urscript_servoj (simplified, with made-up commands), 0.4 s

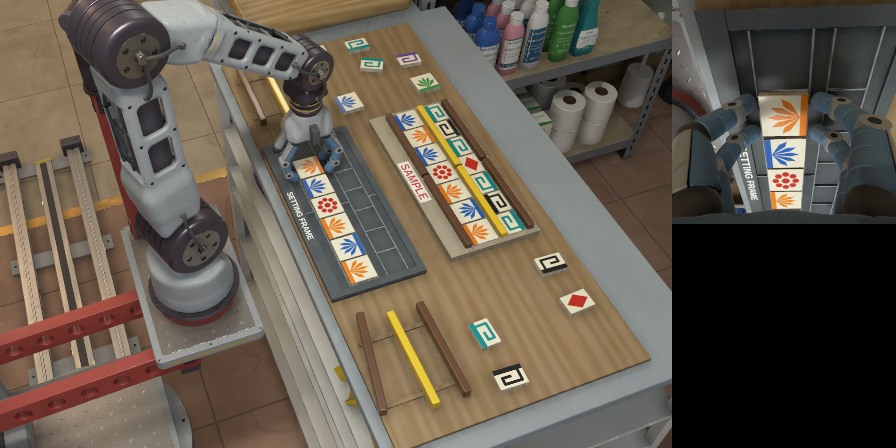R joints -19 -9 138 0 51 20, 592 95 34, 0 0 -100, 100 0 0, 53, tips 18 -35 147, 18 35 147, -18 35 147, -18 -35 146. Torso joints 245. Base. Camera 245 -946 1165, 23 60 -77, 93 -36 0
servoj([-0.3383, -0.1601, 2.4104, -0.0053, 0.8945, 0.3440])
rq_move(147)
set_thumb([0.018, -0.035, 0.147])
set_index([0.018, 0.035, 0.147])
set_middle([-0.018, 0.035, 0.147])
set_ring([-0.018, -0.035, 0.146])
set_torso([0.245])
set_base([0.000, 0.000, 0.0000])

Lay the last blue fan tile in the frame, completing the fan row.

servoj([-0.3425, -0.1738, 2.3867, -0.0051, 0.9319, 0.3479])
rq_move(145)
set_index([0.018, 0.034, 0.147])
set_middle([-0.018, 0.034, 0.147])
set_ring([-0.018, -0.034, 0.146])
set_base([0.000, 0.000, 0.0001])
